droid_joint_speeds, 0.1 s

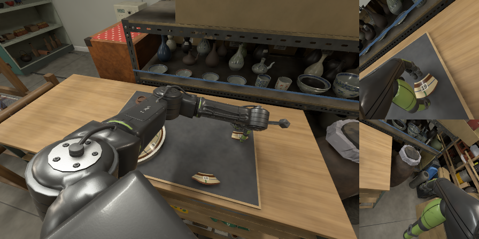R joints 46 94 -5 129 96 -91 39, 334 -354 362, 0 0 -100, 100 0 0, 96, tips 15 -12 123, 21 106 124, 4 106 125, -13 107 122, -28 104 102. L joints 70 29 -85 83 36 -85 96, 589 178 41, 0 -1 -100, -79 -61 1, 56, tips 15 -11 124, 24 -82 125, 7 -82 125, -10 -40 66, -21 -39 60. Torso joints 422. Base. Head 46 46. Camera 79 56 592, 49 50 -72, 71 -70 0

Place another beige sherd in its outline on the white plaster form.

[0.09, 0.09, -0.16, 0.02, 0.02, 0.12, -0.01, 0.00, 0.000, 0.000, 0.000, 0.000, 0.000, 0.000, 0.000, 0.000, 0.000, 0.000, 0.000, 0.000, 0.000, 0.000, 0.000, 0.05, -0.02, -0.21, -0.09, 0.05, 0.17, 0.11, 0.50, -0.001, -0.073, 0.000, 0.000, 0.062, 0.000, 0.000, 0.061, 0.000, 0.000, 0.000, 0.000, 0.000, 0.000, 0.000, 0.008, 0.000, 0.000, 0.00, 0.00, 0.00]
